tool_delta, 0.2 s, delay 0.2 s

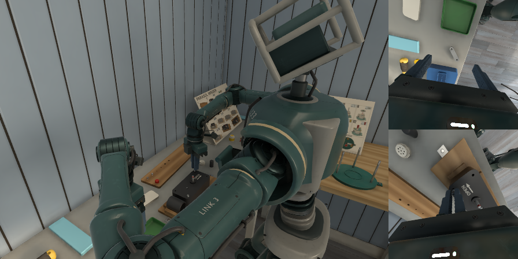R 8 551 797, 1 100 -1, 55 -1 -84, 8. L -173 466 426, 1 100 0, 85 0 -53, 99. Base. Camera 1494, 0 43 90, 100 -1 0

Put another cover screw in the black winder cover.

R501500505500500500492
